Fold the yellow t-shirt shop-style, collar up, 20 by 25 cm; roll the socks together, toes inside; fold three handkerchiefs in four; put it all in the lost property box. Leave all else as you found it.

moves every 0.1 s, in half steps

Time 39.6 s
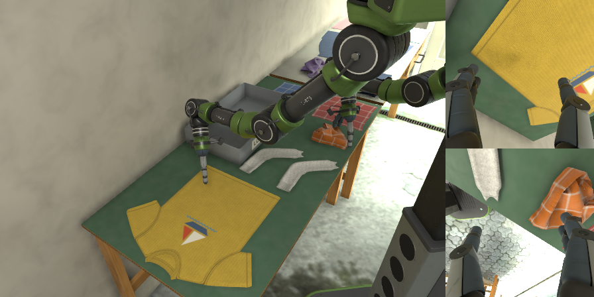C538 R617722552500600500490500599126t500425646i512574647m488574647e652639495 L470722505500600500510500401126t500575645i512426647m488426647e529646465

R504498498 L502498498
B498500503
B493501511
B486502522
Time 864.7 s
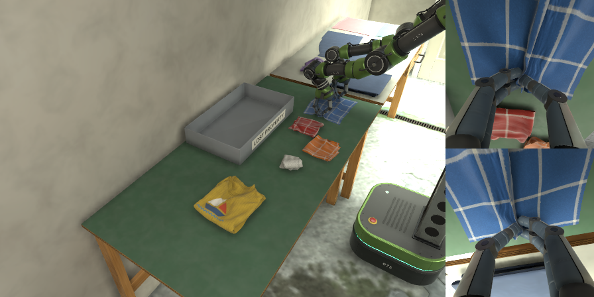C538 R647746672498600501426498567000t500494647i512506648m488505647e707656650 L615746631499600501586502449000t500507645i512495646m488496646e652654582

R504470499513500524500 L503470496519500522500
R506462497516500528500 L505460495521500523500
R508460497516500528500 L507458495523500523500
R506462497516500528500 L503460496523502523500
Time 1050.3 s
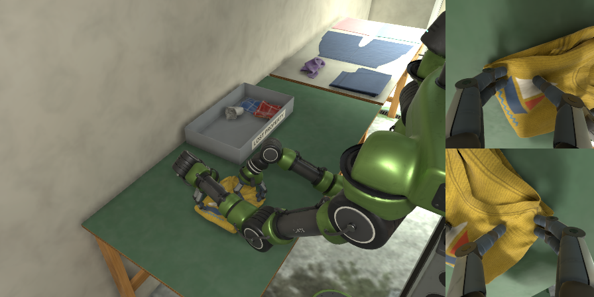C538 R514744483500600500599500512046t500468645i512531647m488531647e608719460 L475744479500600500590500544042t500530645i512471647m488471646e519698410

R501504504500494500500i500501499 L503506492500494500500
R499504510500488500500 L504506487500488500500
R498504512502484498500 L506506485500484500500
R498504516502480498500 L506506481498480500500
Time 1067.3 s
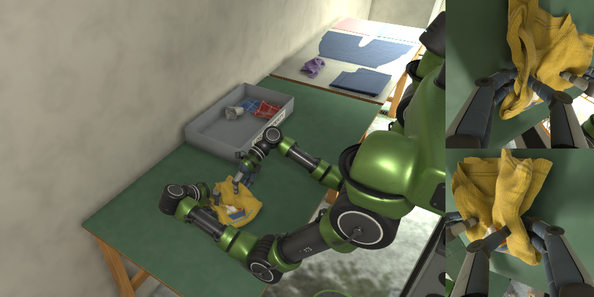C538 R504737488464589472566546560006t500483646i512506647m488505648e606718468 L479737466531589533567455559005t500515645i512493647m488494646e522708391

R507462509497496508500 L506462501508498497500
R505470505 L504470499506498497500
R502482504499498504500
hold
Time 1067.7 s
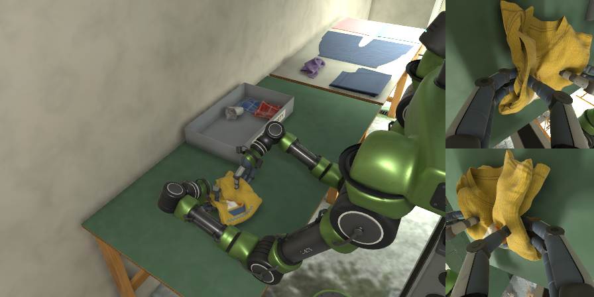C538 R504732489461587471563549561006t500483646i512506647m488505648e606717469 L479732467531588536566453559005t500515645i512493647m488494646e522708391

R502498500 L502498500
hold
hold
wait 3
R500486500503498506500 L502486500504498503500
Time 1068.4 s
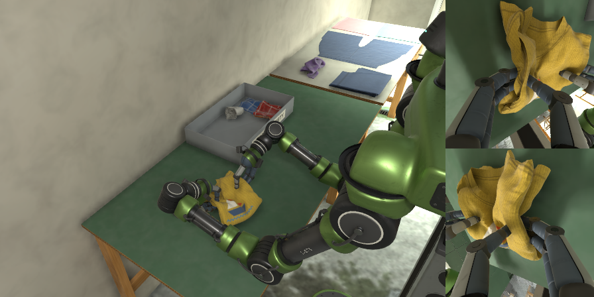C538 R504732489461587470563549561006t500483646i512506647m488505648e606717470 L479732467532588536565452559005t500515645i512493647m488494646e522708391

R498474502507496509500 L502472502507496509500
R497462504510496513500 L504460503510496513500
R497456506510496513500 L505456505510496513500
R495454507510496513500 L505456507512496513500
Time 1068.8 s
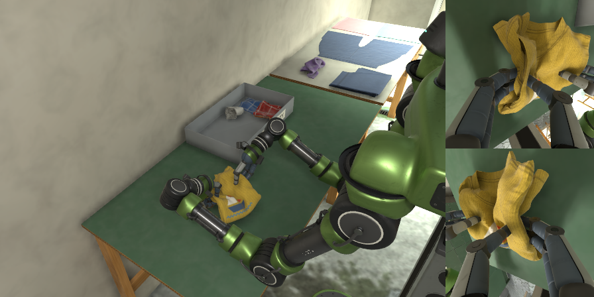C538 R504727490457586473559550564005t500483646i512506647m488505648e605717470 L479727467526588540567454558005t500515645i512493647m488494646e524710390

R495454509510494513500 L503454508512496513500
R495452509512494515500 L503454508512496513500
R495452509510494515500 L503450508512494513500
R495448509510494513500 L505450509509494511500
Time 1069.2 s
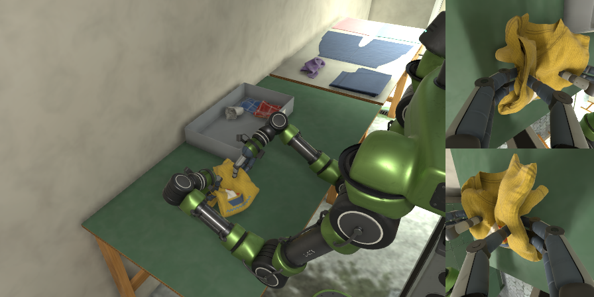C538 R502719492450584477552550569005t500483646i512506647m488505648e604717471 L479719469518586547569455557005t500515645i512493647m488494646e525710389

R493448511509494509500 L505448509509492509500
R493444511509492507500 L503446510509492507500
R494444513509492507500 L503444510509492507500
R494442513507492507500 L503442510509492507500
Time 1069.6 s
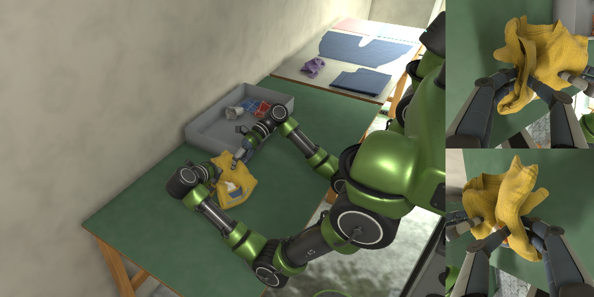C538 R501710494448583480547548574005t500483646i512506647m488505648e601715474 L480710471512585552568455558005t500515645i512493647m488494646e526711389

R494442515507492507500 L504440512509492507500
R494440515507492507500 L504440512509492507500
R492438517509492507500 L504438512509492507500
R492436517509490507500 L504438512509492505500
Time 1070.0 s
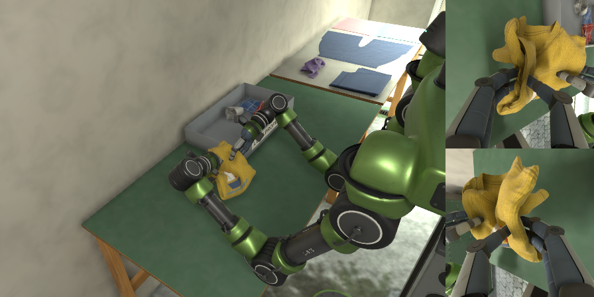C538 R500701497445581481542547578005t500483646i512506647m488505648e596712478 L480701473506582556567455559005t500515645i512493647m488494646e525710391

R492438517509492505500 L504438512509492505500
R496454513 L503454508
R499474506502496502500
hold
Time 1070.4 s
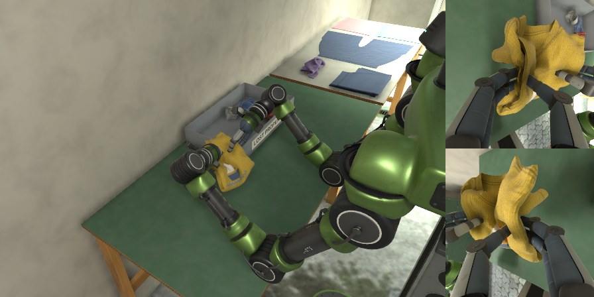C538 R499694499445581481539545580005t500483646i512506647m488505648e591709482 L480694475503581559566454559005t500515645i512493647m488494646e524709392

R502496498
hold
hold
hold
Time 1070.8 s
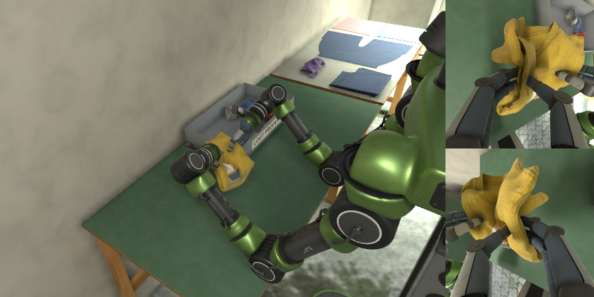C538 R499694499445581481539545580005t500483646i512506647m488505648e591709482 L480694475503581559566454559005t500515645i512493647m488494646e523709392

hold
hold
hold
hold
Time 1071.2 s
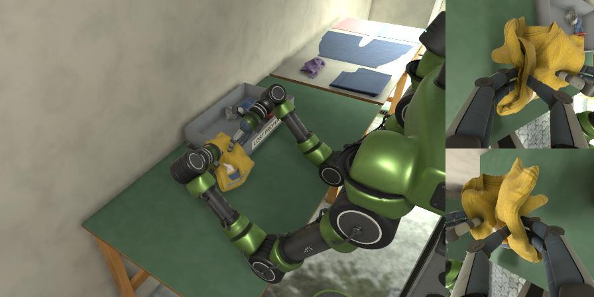C538 R499694499445581481539545580005t500483646i512506647m488505648e591709482 L480694475503581559566454559005t500515645i512493647m488494646e524709392

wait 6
B500499500
B500493500
L502498500 B500480500
B500464500
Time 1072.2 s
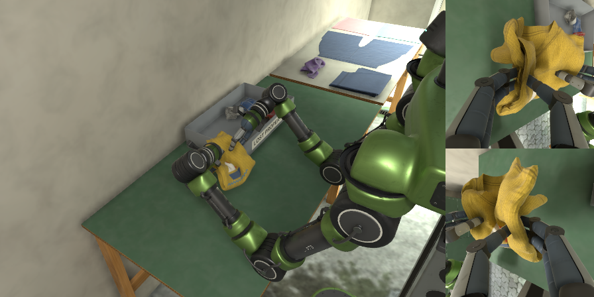C538 R500694501445581481539545581005t500483646i512506647m488505648e593709484 L482694477503580559566454559005t500515645i512493647m488494646e525709395

R509498509500500502500 L509498509498500502500 B500450500
B499443500
L507498505 B499441500
B500446500
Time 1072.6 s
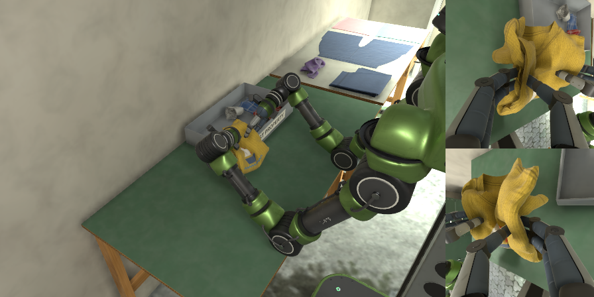C538 R516694522444581481538545580005t500483646i512506647m488505648e607709502 L498694498502581558567455560005t500515645i512493647m488494646e539709412

R497498490 B500456500
B500471500
B500487500
B503491500
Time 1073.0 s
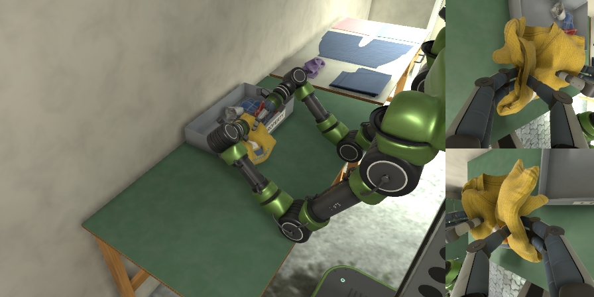C538 R522694530444581481538545581005t500483646i512506647m488505648e614709513 L504694506502581558567455560005t500515645i512493647m488494646e547709423

B507483499
B512468499
B516455499
B519445499
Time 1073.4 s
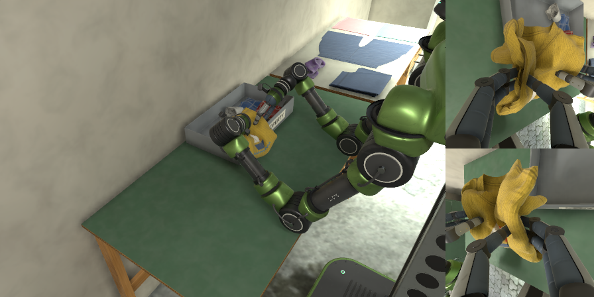C538 R526694543444581482539545581005t500483646i512506647m488505648e618709524 L507694519503581559567455559005t500515645i512493647m488494646e550709434

B521439499
B522438500
B522442500
B519449500
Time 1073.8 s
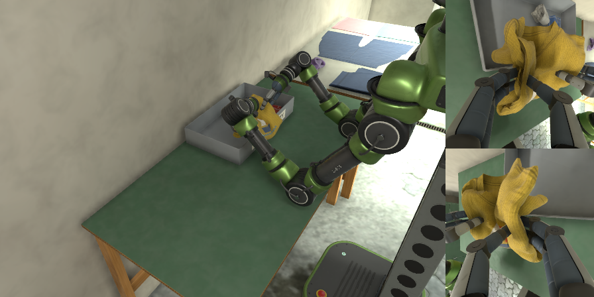C538 R534694569444581481539545580005t500483646i512506647m488505648e626709549 L516694546503581558567455559005t500515645i512493647m488494646e558709460

B515458499
B511469499
B506483499
hold
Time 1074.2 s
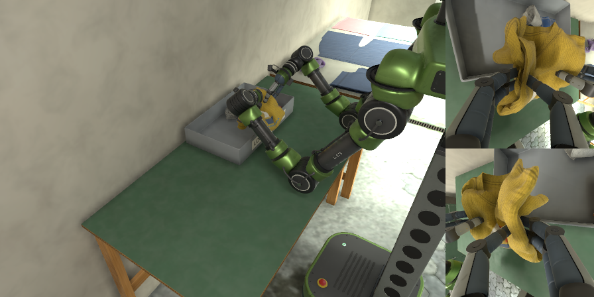C538 R538694581444581481539545580005t500483646i512506647m488505648e630709563 L519694558503581558567455559005t500515645i512493647m488494646e562709474

hold
hold
hold
hold
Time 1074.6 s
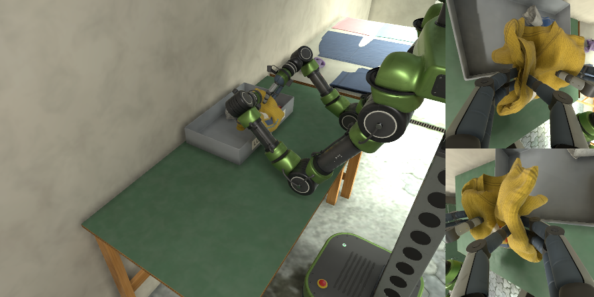C538 R537694579444581482539545581005t500483646i512506647m488505648e630709563 L519694555503581559567455559005t500515645i512493647m488494646e562709473

hold
hold
hold
hold
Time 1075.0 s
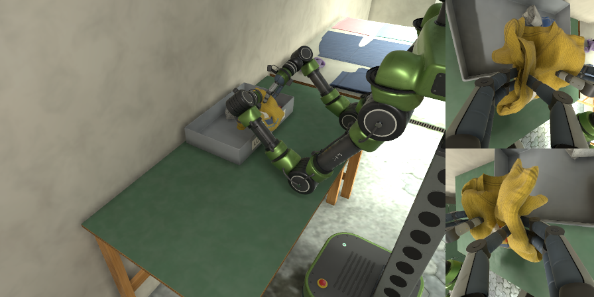C538 R538694580444581482539545580005t500483646i512506647m488505648e630709563 L519694556503581559567455559005t500515645i512493647m488494646e562709474

hold
hold
hold
hold
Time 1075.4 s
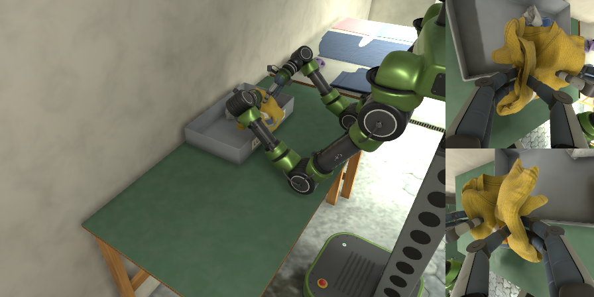C538 R538694580444581482539545580005t500483646i512506647m488505648e630709563 L519694556503581559567455559005t500515645i512493647m488494646e562709474

R482498514 L482498514
R460498531 L461498529
R441500546500498500500 L443500544500498500500
R436502551 L438502548
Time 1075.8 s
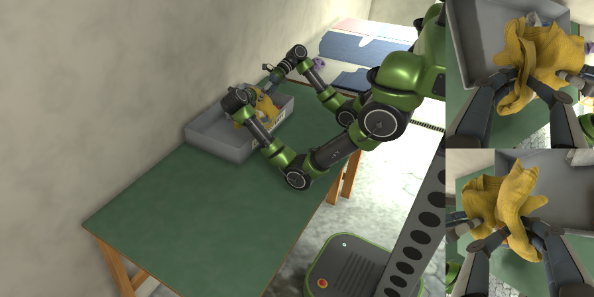C538 R531694585445581481539545581005t500483646i512506647m488505648e627706566 L513694561503581559567455559005t500515645i512493647m488494646e559706476

R438502550 L439502546
R442502548500498500500 L443500544502498500500
R445502543 L445500541
R445504541502498500500 L445502541502498500500
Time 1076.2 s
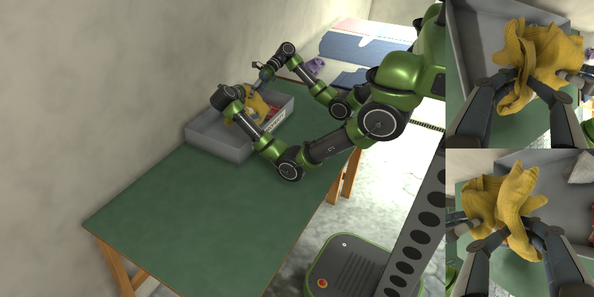C538 R521695593445581480538545581005t500483646i512506647m488505648e620700571 L503695569503581559566454560005t500515645i512493647m488494646e552700481

R445506541 L445506541
R443510542 L445510541500498500500
R445516541 L445516539498498500500
R447520541 L445522539
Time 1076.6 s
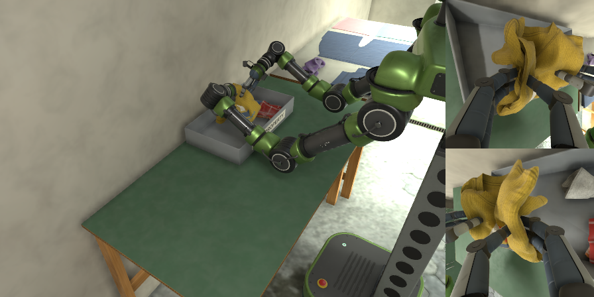C538 R512697600446582480538545581005t500483646i512506647m488505648e614692576 L494697576503581558565454561005t500515645i512493647m488494646e547694485

R449526539502502498500 L448526537
R452530536 L452532536
R458536532 L458534532498498500500
R463538527 L463538527
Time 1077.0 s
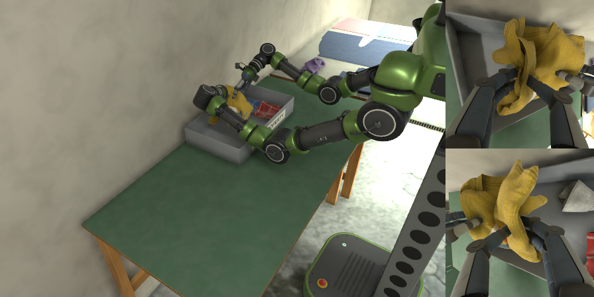C538 R504702606447582481539544581005t500483646i512506647m488505648e608685580 L486702582503582558565455561005t500515645i512493647m488494646e542686489

R471540522502500498500 L469540522496498501500
R474544517 L474544517
R480550515501502496500 L480550515496498502500
R483556512 L483556512496498502500
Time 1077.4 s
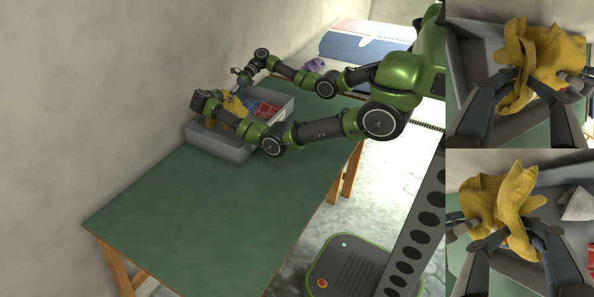C538 R499710610448583482540543581005t500483646i512506647m488505648e605679582 L481710585502583556564456563005t500515645i512493647m488494646e539681492

R489560511503502496500 L487560508496498502500
R493562509 L491560505496498501500
R497546504 L496546502
hold
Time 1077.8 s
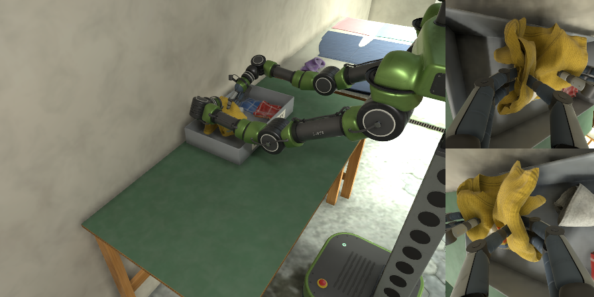C538 R498720611449584483541541581005t500483646i512506647m488505648e603675583 L479720587501584554564458564005t500515645i512493647m488494646e537678493

hold
hold
hold
hold
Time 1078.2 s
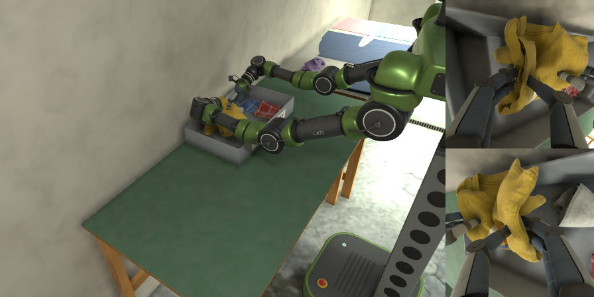C538 R498720611449584483541541582005t500483646i512506647m488505648e603675583 L479720587501584554564458564005t500515645i512493647m488494646e537678493

L502498498
hold
R503496496
hold
hold
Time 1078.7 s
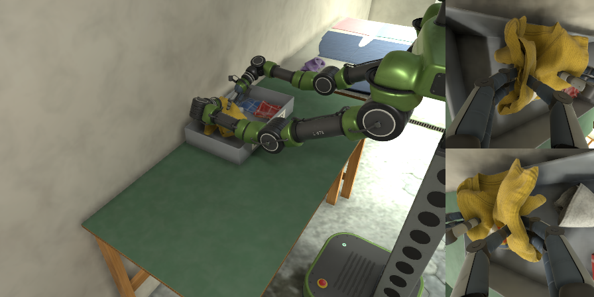C538 R497720611449584483541541581005t500483646i512506647m488505648e603675583 L479720587501584554564458564005t500515645i512493647m488494646e537678493

hold
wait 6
R504508498500502498500 L504508498498500500500
R506518497499502496500 L506518497494500501500
R507526495499502494500 L507526495492500499500
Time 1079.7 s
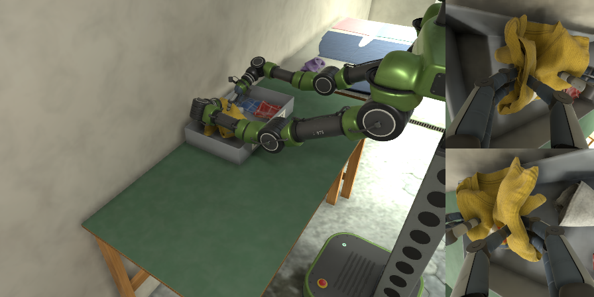C538 R498722611450585483542541581005t500483646i512506647m488505648e603675583 L479722586501585553564459565005t500515645i512493647m488494646e537678493

R509528493499502494500 L509528495492500499500
R517526488497502492500 L515526488492498497500
R524526483497502492500 L524526483490498497500
R531526478497502490500 L531526476490498497500
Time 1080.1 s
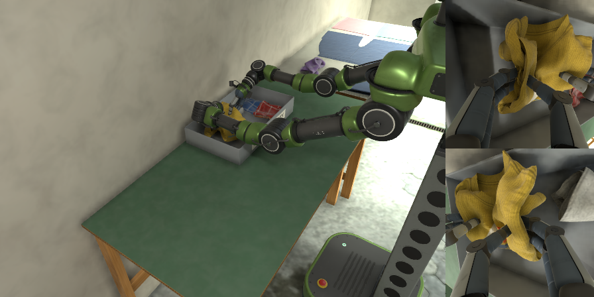C538 R500727609454587482545540580005t500483646i512506647m488505648e603676582 L481727585502588548563462568005t500515645i512493647m488494646e538679494

R535524475497502490500 L535524475490498497500
R535524477497500490500 L531524474489498495500
R530522482499500492500 L527524478489498495500
R526524484499500492500 L521524479489500495500
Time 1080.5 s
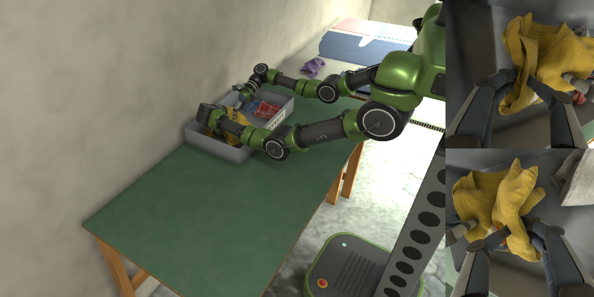C538 R505731606458589482547539579005t500483646i512506647m488505648e607683579 L486731581503590543562464570005t500515645i512493647m488493647e542685492

R523524487499500492500 L518524482490500497500
R521524489499500490500 L514522484492500497500
R517522492499500490500 L512522486492498497500
R515522494499502492500 L511522489492498497500
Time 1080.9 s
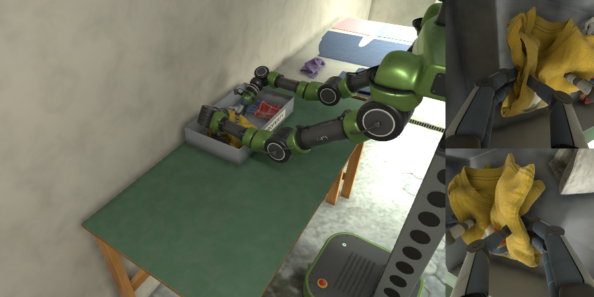C538 R508735605463591481549537579005t500483646i512506647m488505648e608685578 L488735578504592538561467572005t500515645i512493647m488493647e543687491

R513522494499502492500 L511522489492498499500
R512522496 L509522491492498499500
R512520496499500494500 L507522491492498499500
R510520497499500494500 L505520493492500499500
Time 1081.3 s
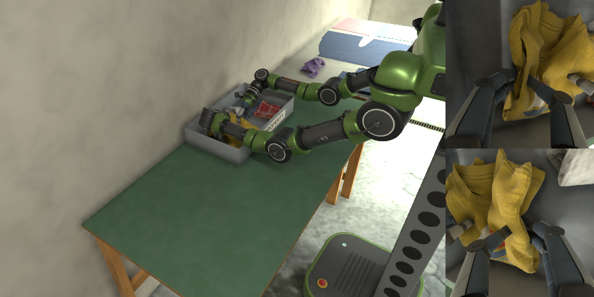C538 R510739604466592481551535578005t500483646i512506647m488505648e608685578 L489739577505594534560470574005t500515645i512493647m488493647e544687491

R510520497499500494500 L505518493492500499500
R508520497499500494500 L505518493492500499500
R506518497499500494500 L503518496492498499500
L503512496
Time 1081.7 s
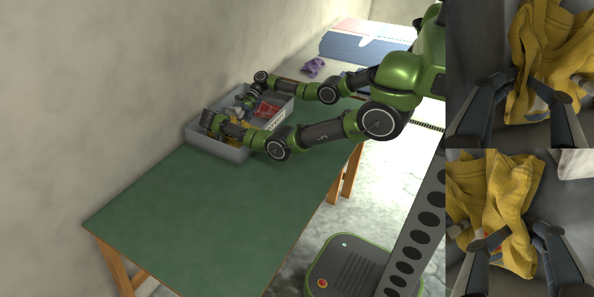C538 R510743604469593480553534578005t500483646i512506647m488505648e607684578 L489743576505595530559473576005t500515645i512493647m488493647e544686492

L504506498
L504502498498500500500
hold
hold
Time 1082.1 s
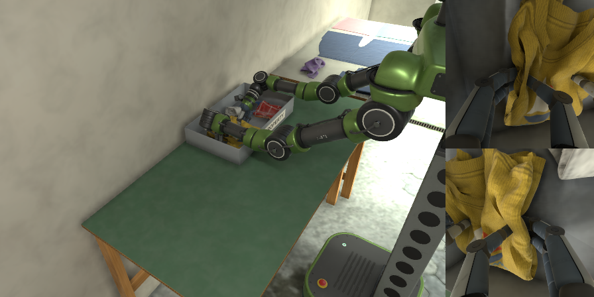C538 R510743604470593480553534578005t500483646i512506647m488505648e606683579 L489743576505596528559474576005t500515645i512493647m488493647e543686493

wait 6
R504498501t500516494i500490495m500489494 L502498498502500500500t500486494i500511494m500510495
R506498503t500503498i500504499m500503498 Lt500496498i500499498m500498499
R509498507506502497500t500490499i500519500m500520499 L499498496500500502500t500507500i500486499m500486500
R509498507509502493500t500484500i500523500m500525499 L499498496495500505500t500512500i500483499m500482500
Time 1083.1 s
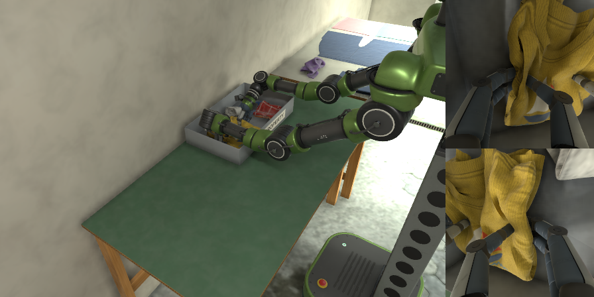C538 R511743605470593480553533578011t500483645i512512647m488510647e607683579 L489743576505596529559474576009t500515645i512489647m488489646e543686492

R509498509513502490500t500482500i500522499m500524499 L499498496489498507500t500513501i500483500m500482500
R509498507513502490500t500487500i500512499 L499498496485498510500t500511500i500490500m500490500
R509500507513502490500t500496500i500504500m500513501 L499496494485498512500t500507500i500496500
R509500505511502493500t500501500m500510501 L499496494485498512500t500505500m500497500
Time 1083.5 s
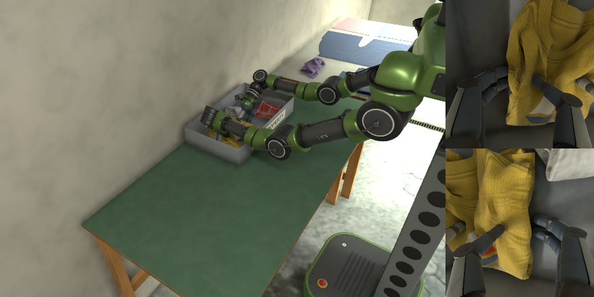C538 R512743607475596487556525579048t500465645i512531646m488529645e607684578 L488743575501597522560482578038t500529645i512474646m488474646e544686493

R509500505511502493500m500509501 L499496492485496510500i500501500m500499500
R509500505509502495500 L499496494485496510500t500500501m500501500
R509500505507502495500m500506501 L499496494485498510500
R507500505507500495500 L499494494487498510500t500497500
